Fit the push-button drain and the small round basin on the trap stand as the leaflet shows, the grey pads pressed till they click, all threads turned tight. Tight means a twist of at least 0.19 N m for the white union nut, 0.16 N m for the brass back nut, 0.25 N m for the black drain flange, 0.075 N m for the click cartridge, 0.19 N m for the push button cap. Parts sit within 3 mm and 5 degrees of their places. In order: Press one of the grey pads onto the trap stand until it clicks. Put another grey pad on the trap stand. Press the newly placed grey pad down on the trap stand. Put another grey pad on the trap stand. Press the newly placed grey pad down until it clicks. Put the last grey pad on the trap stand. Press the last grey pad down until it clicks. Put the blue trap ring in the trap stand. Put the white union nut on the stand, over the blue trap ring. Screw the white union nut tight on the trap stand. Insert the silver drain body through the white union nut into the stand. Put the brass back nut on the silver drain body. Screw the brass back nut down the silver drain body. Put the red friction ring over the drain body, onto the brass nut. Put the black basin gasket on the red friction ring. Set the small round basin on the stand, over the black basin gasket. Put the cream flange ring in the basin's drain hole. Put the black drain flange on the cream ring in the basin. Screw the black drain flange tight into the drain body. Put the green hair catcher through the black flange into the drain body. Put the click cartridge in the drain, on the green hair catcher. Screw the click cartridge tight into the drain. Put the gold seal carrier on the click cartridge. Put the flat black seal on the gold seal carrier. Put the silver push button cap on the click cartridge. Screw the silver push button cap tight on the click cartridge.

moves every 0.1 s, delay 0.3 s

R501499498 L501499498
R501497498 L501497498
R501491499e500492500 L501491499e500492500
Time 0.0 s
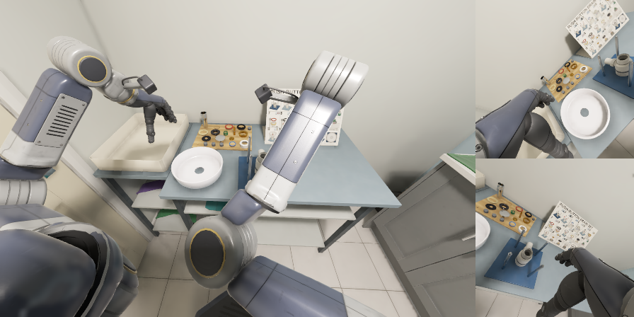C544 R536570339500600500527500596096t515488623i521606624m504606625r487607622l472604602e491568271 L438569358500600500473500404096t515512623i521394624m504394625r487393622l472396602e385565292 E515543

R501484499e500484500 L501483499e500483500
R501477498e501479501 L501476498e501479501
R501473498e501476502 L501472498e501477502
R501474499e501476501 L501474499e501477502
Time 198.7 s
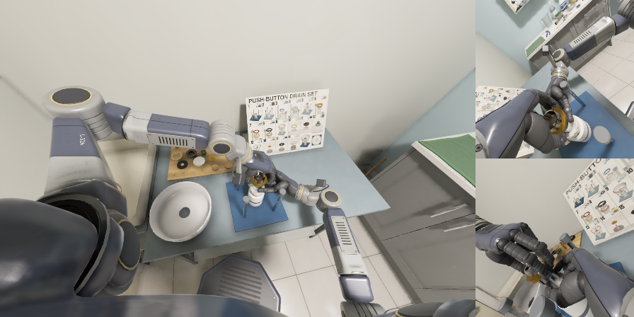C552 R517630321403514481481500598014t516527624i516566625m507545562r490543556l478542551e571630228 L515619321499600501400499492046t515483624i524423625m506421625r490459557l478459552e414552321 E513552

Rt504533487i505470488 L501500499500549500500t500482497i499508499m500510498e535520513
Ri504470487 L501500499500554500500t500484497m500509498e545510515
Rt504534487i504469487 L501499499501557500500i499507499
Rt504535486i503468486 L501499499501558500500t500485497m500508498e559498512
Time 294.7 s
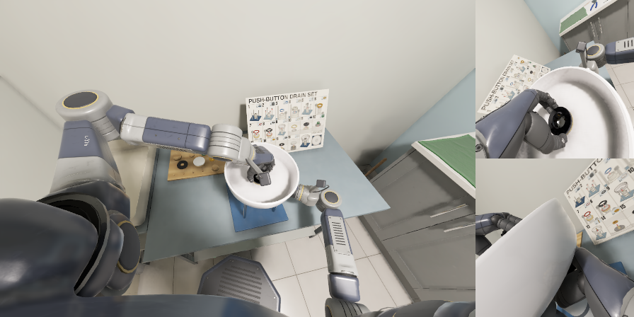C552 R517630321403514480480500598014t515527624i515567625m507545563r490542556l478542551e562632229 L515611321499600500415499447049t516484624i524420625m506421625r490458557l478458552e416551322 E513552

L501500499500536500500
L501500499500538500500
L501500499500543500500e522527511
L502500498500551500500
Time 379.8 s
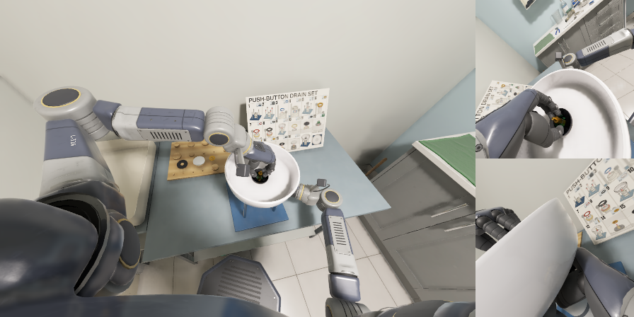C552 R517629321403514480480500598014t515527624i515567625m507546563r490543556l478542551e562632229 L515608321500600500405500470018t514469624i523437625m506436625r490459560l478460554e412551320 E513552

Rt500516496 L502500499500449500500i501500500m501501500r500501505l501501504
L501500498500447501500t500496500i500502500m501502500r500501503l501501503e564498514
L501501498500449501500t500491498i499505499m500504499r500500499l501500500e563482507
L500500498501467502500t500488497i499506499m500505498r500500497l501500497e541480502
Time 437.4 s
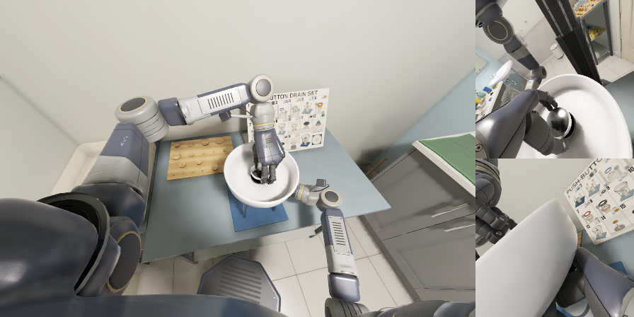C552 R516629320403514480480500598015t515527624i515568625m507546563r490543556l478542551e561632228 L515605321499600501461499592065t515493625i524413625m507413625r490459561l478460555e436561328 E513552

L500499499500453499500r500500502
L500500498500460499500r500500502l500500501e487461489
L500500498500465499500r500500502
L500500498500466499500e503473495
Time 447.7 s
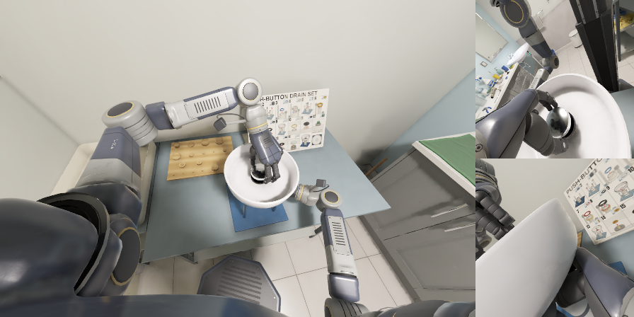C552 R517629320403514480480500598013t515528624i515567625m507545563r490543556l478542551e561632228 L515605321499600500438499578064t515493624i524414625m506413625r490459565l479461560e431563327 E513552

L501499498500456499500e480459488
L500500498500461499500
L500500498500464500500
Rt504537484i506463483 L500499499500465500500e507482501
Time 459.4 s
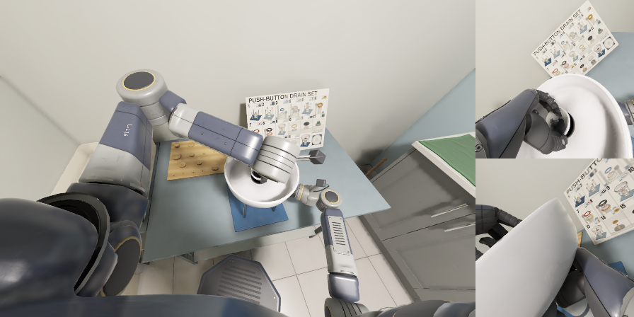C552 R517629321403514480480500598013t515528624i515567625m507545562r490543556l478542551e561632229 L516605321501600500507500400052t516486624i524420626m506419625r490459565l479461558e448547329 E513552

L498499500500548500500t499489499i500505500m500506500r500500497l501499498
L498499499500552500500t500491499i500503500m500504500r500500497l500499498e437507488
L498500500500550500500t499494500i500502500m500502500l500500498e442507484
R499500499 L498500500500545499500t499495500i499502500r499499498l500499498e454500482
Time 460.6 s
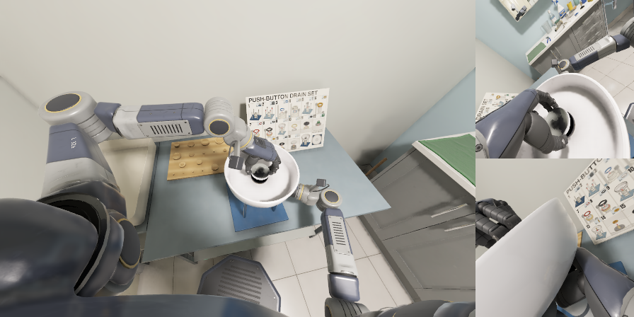C552 R517629321403514480480500598013t515528624i515567625m507545562r490543556l478542551e562632229 L515605321500600500400500498052t516486625i524419625m506419625r490459561l479460555e412553320 E513552

L500499501500552500500t498494499i499503499m500503499e540513515
L500499500500554499500t498496499
L501499500499550500500t499497500i500502500m500502500r500500501e548498512
L501499499499530500500t500499500i500501500m500501500r500501500
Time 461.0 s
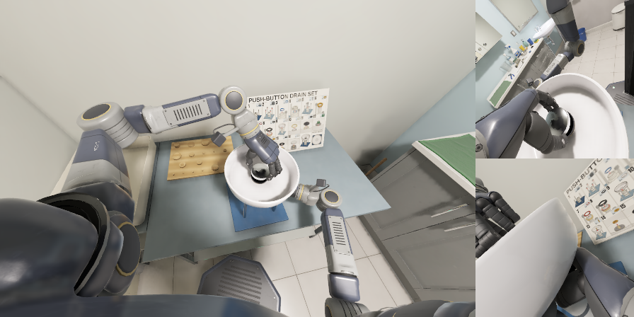C552 R517629321403514480480500598013t515528624i515567625m507545562r490543556l478542551e562632229 L515605321499600500421499562052t516486624i524419626m506419625r490458558l478459553e420562324 E513552

L500498499500510500500t500501500i500499500m500499500
Lt499502500i500498500m500498500
Lt499503500i500497500m500497500
Lt500503500i500497500m500497500
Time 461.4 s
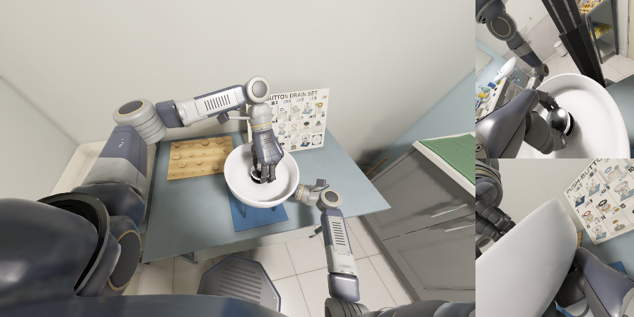C552 R516629321403514480480500598013t515528624i515567625m507545562r490543556l478542551e561632228 L515605321500600500466500594053t516487624i524418625m506418625r490458558l478460553e437563328 E513552

L500500499i500499500
Lt500502500m500499500r500500503l500501502
L499500499500495500500t499504500i500498500m500498500r500501504l500501504
L499500499500475500500
L499500499500456500500l500500503e458501490
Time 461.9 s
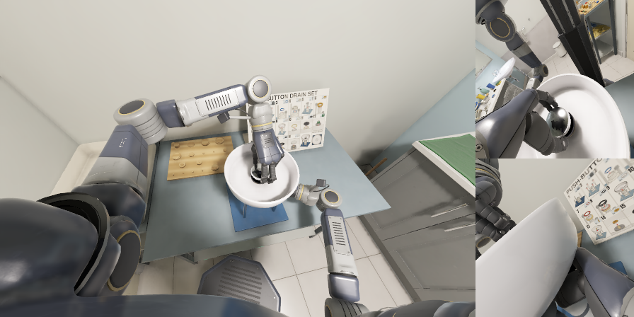C552 R517629321403514480480500598013t515528624i515567625m507545562r490543556l478542551e561632228 L515605321500600500467500594060t516490624i524415625m506415625r490459558l478460553e437563328 E513552

L498499498500447499500r500500502l501500502
L498499498501447499500e455487484
L499499498500451499500r500500502l501500502
L500499499500455499500r500500502e478466488
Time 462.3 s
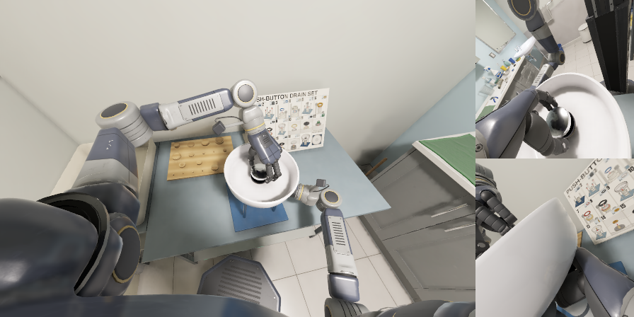C552 R517629320403514480480500598013t515528624i515567625m507545562r490543556l478542551e561632228 L515605321499600500429499570065t515494624i524413625m506413625r490460562l478461557e428563326 E513552

L500499499500459499500r500500502
L500499498500463500500e497457493
L500500497500465500500e505471498
L500500498500464500500e510499505
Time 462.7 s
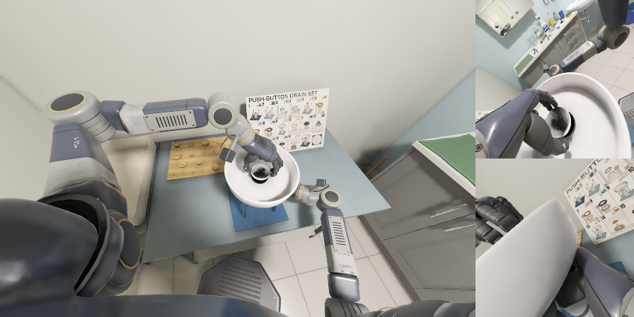C552 R517629321403514480480500598013t515528624i515567625m507545562r490543556l478542551e562632229 L515605321500600501400500505066t515494624i524413625m506413625r490460565l479461559e413554320 E513552

L500500499500462500500e515524513
L500499500500460499500e527533516
L501499500500455499500e541520518
L500500499500450500500t500498500i499502500m500502500
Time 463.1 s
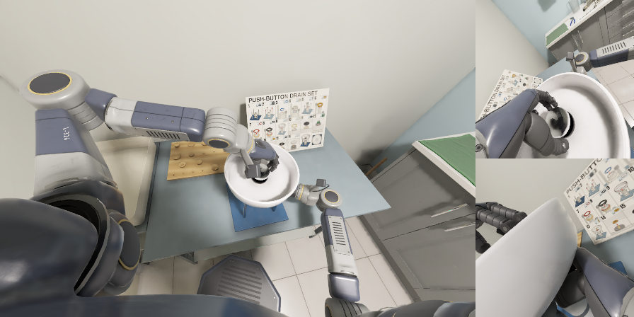C552 R517629321403514480480500598013t515528624i515567625m507545562r490543556l478542551e562632229 L515605321499600500412499452066t515494624i524413625m506413625r490460566l479461560e414543320 E513552

L500500499500448501500t500496500
L500500499500447501500t500499500i500501500m500501500e566481507
L500499498500462501500t500495500i500505500m500505500e546473501
L499498499501484502500t500495500
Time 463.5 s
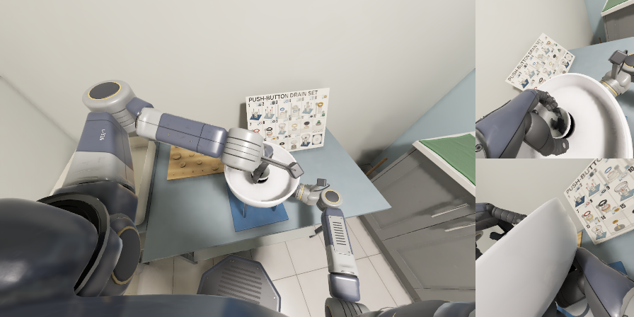C552 R517629321403514480480500598013t515528624i515567625m507545562r490543556l478542551e562632229 L516605321501600500464500407064t515493624i524414625m506414625r490460566l479461560e430551327 E513552

Li500505500m500505500
Lt500494500m500503499
L499500499500500500500t501482498i499507499m500508498r500500497l500500497
Lt501473495i499511498m500512497
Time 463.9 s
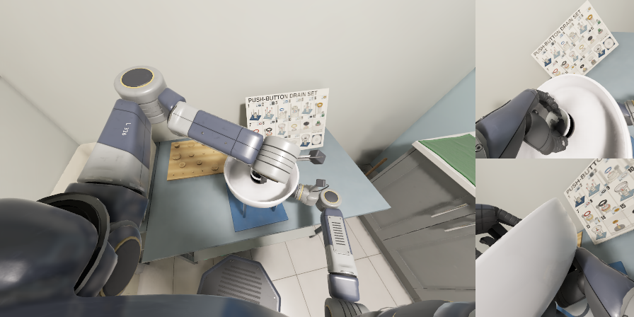C552 R516629321403514480480500598013t515528624i515567625m507545562r490543556l478542551e561632229 L515605321500600501507501400056t515489624i524419625m506417625r490460566l479461560e448545328 E513552

L499500499500516500500t501477496i499510499m500510498
L499500500499539500500t501479496i499510499m500511498r500500497l501499498e455498496
L498499500499550500500t501485498i499507500m500509499l501499498
L498499499500552499500t501489499i500505500m501507500r500500497l501499498e437506486
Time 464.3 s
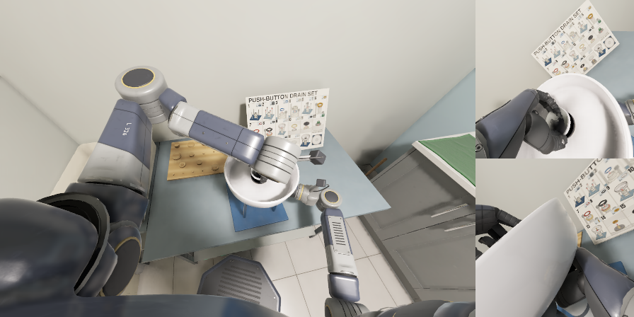C552 R517629321403514480480500598013t515528624i515567625m507545562r490543556l478542551e561632229 L516605321500600500504500400051t515486624i524421625m506419625r490460563l479461557e449545328 E513552

L499500499500548499500t500493500i500503500m501505500r500500497l500500498e447502483
L499500499500543500500t499495500i500503500m501504500l500500498e460500484
L499500499500540500500t499497500i499502500m500503500r499499499
L499500499499538499500
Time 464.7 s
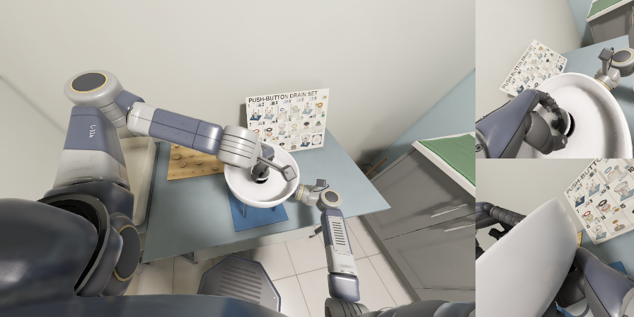C552 R517629321403514480480500598013t515528624i515567625m507545562r490543556l478542551e562632229 L515605321500600500436500423052t516486624i524420625m506419625r491460560l479460555e427545325 E513552

L499499500499537499500r499499502l500500501
L499499500500538499500t500493499i500503500m500505499
L499500500500540500500t499492499i500504500r500499500e505545504
Re502499500 L499500500499543500500r500499498l500500499e518547508
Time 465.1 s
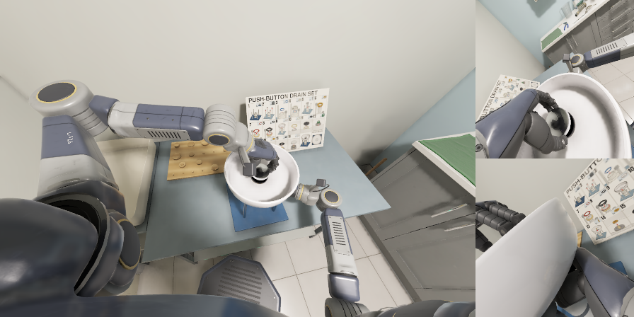C552 R517629321403514480480500598013t515528624i515567625m507545562r490543556l478542551e561632229 L515605321500600500404500472053t515487625i524420625m506418626r490459559l479460553e413548320 E513552

L500500500499547500500l500499498
L500499500500551501500t498495499
L500500500500554501500i499503499m501504499l501500500e546503516
L499500499499555501500t498496499r500500501e549490515
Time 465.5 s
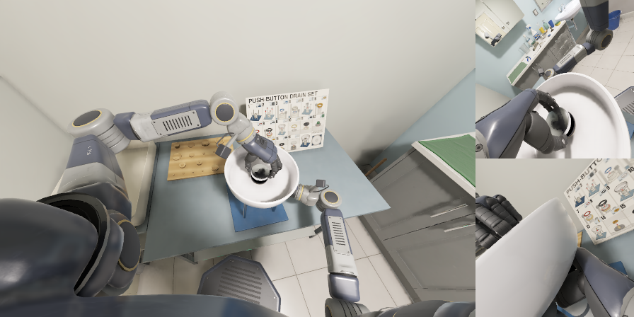C552 R517629321403514480480500598013t515528624i515567625m507545562r490543556l478542551e562631229 L515606321500600500406500534052t516486624i524419626m506419625r490458559l478459554e415564321 E513552

L499499499500542500500t499498500i500502500m500502500
L500499500500520500500t501500500i500500501m499500500r500500499l499500500
Lt501501500i500498500m500499500r500500499
L498499499500501501500t501503500i500497500m500497500
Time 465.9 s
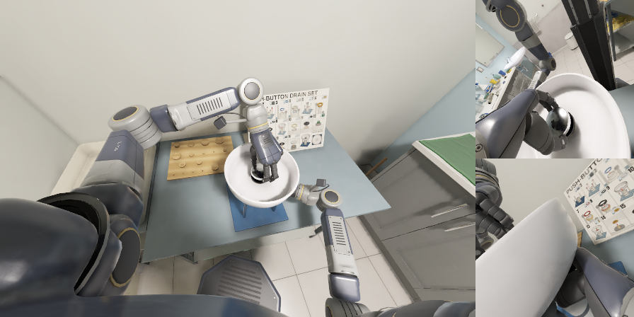C552 R517629321403514480480500598013t515528624i515567625m507545562r490543556l478542551e562632229 L515605321500600500458500591053t515486624i524419625m506418625r490458559l479459553e433566327 E513552

Lt500504500i500497500m500497500
hold
hold
Lm500501500r500501503l501501502
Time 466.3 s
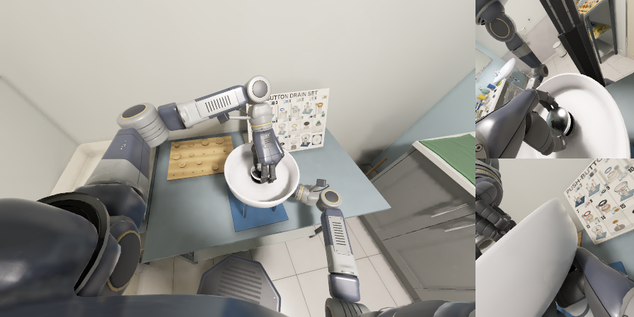C552 R517629321403514480480500598013t515528624i515567625m507545562r490543556l478542551e562632228 L515605321500600500467500594057t516488624i524416626m506415625r490458558l477459553e438565328 E513552

Lr500501504l501501503
Lt499500500i499500500
hold
Lr500500502l500500502
Lr500500502
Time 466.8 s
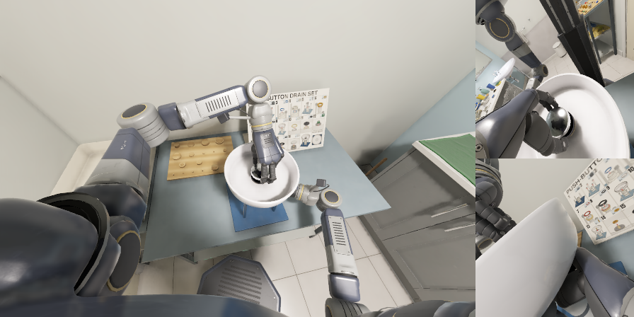C552 R517629321403514480480500598013t515528624i515567625m507545562r490543556l478542551e562632228 L515605321500600500467500594061t516491624i525415626m506415625r490459560l478460555e438565328 E513552

Lr500500502
Lr500500502l501500501
L499500499l501500501
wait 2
L499500499500479500500t500503501i500498500m501497500l500501501e479500496
L499500498500458500500r500501501
L498499498500451500500t500502500e456499488
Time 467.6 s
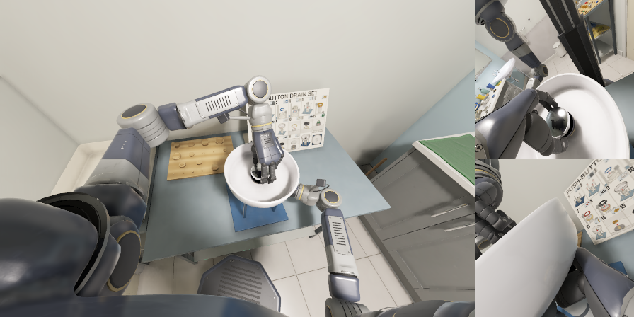C552 R517629321403514480480500598013t515528624i515567625m507545562r490543556l478542551e562632228 L515605321500600500467500594061t515491624i524415626m506415625r490459565l479460558e438565328 E513552

L498499498500451500500
L499499499500452499500e465489486
L500499499501453499500
L500499498501457499500e481474491
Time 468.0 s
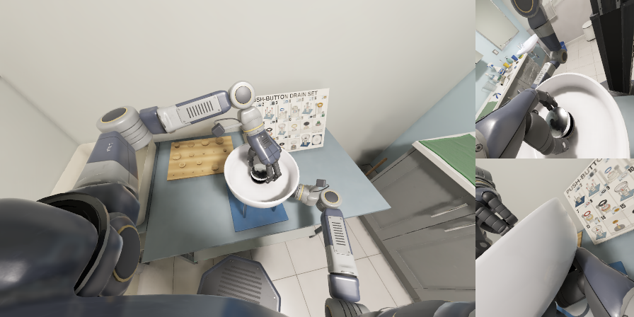C552 R517629321403514480480500598013t515528624i515567625m507545562r490543556l478542551e562632228 L515605321499600500426499567066t515494625i524413626m507413625r490460566l478461559e425565325 E513552

L500499498500461499500
Rt505535485i506464483 L500499498500462500500t500499500i500499500m500501500e498478499
L500500498500462500500t500494500i500501500m500503500r500500499e508504505
Re500497500 L500499498500462499500t500495500i500504500m500505500r500499500e516528509
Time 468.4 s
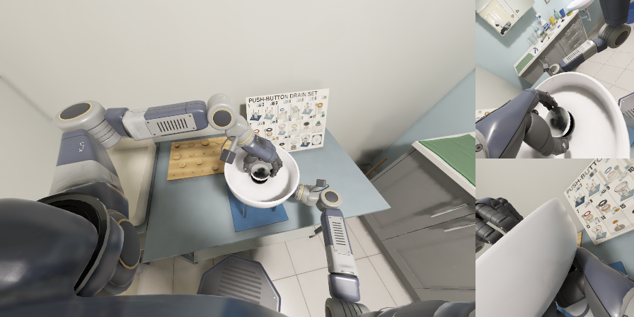C552 R517630321403514480480500598013t515528624i515567625m507545562r490543556l478542551e562632229 L515606321500600501400500503066t515493624i524413626m507412625r490460566l478461559e412557320 E513552

L500499499500473499500t500495500i500510500m500505500e514525508
L500500500t500496500m500505500r500500501
Lt500496500i500504500m500505500
Lt500498500i500500499m500501500
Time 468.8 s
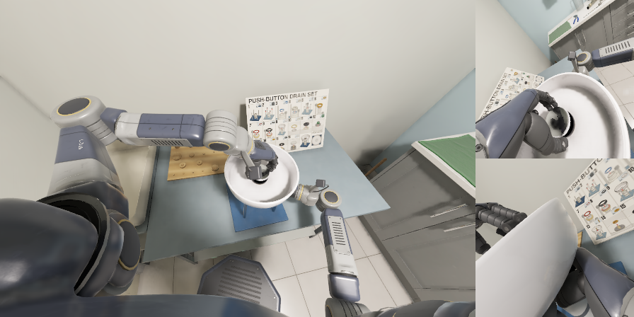C552 R517630321403514480480500598013t515528624i515567625m507545562r490543556l478542551e562632229 L515606321500600500414500449060t515490624i524414626m507415625r490460565l478461559e415558322 E513552

L499499499500500500500t500494499i499502499m500502499r500500498l500499499
L499499499500501500500t500489499i499505499m500503499r500500497l501500497
L499500499500513500500t500490499l501499497e492487496
Re501498500 L499500499500528500500t500490499i500507500m500506499r500500497e484477492
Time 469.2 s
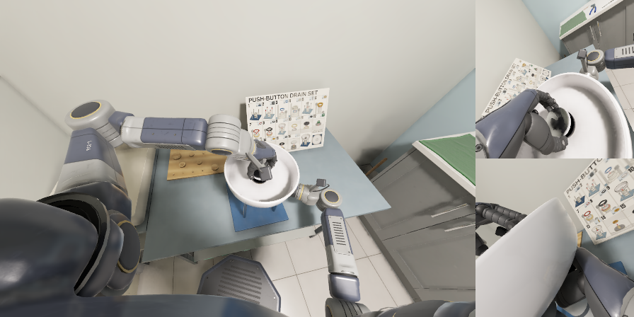C552 R517629321403514480480500598013t515528624i516567625m507545562r490543556l478542551e562632229 L515605321500600500419500441055t515488624i524419625m507419626r490460566l478461559e417560322 E513552

Re501501500 L499499499500536500500t500490499r500500497l501499498e486487492
L499499499500539500500l500500498
L499499499500540500500r500500497l500500498
L499499499500540499500
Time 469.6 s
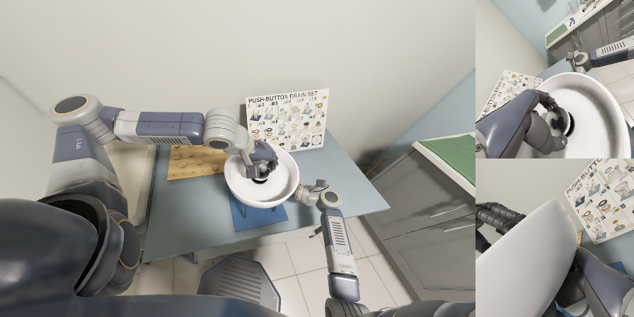C552 R517630321403514480480500598013t515528624i516567625m507545562r490543556l478542551e562631229 L515606321500600500406500465053t515487624i524419625m507419625r490460563l479460556e413555321 E513552

L499500499500544500500r500499497l500499498e520521509
L499500500500549500500
L500499500500547500500e537509514
L500499499500540500500r500499498l500499498
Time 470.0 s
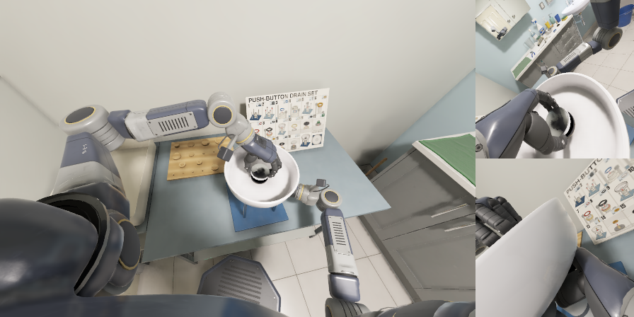C552 R517629321403514480480500598013t515528624i516567625m507545562r490543556l478542551e562632228 L515605321500600500403500525052t515486624i524419626m507419625r490460560l479460554e413562321 E513552

L499499499500535500500e533497510
L499499499500534500500
L499499499501534500500t501490499i499506499r499499499
L499499499501534500500e535493506
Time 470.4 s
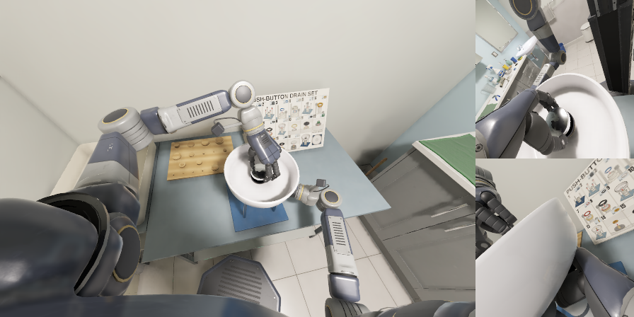C552 R517629320403514480480500598013t515528624i516567625m507545562r490543556l478542551e561632228 L515605321500600500439500580052t515487624i524420626m507420625r490459557l478459552e427567326 E513552

L499499499500524500500
L499499499500510500500
hold
hold
